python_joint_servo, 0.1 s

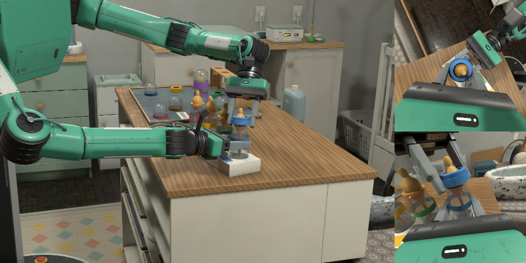R joints 50 22 -73 76 -51 -3 -74, 746 42 917, 66 74 -14, 75 -66 0, 49. L joints 73 20 -72 62 -86 73 -53, 745 44 973, 1 -51 -86, -100 -3 0, 52. Torso joints 691. Base. Camera 1116 -1316 1385, -33 90 -30, 94 35 1
right.servo_j([0.881, 0.392, -1.279, 1.333, -0.892, -0.051, -1.289])
right.gripper.move(0.049)
left.servo_j([1.271, 0.344, -1.249, 1.076, -1.504, 1.281, -0.917])
left.gripper.move(0.052)
torso.move(0.691)
base.move(0.000, 0.000, 0.000)

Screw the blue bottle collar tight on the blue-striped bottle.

right.servo_j([0.880, 0.391, -1.278, 1.333, -0.892, -0.051, -1.288])
right.gripper.move(0.040)
left.servo_j([1.284, 0.336, -1.264, 1.073, -1.517, 1.295, -0.910])
left.gripper.move(0.042)
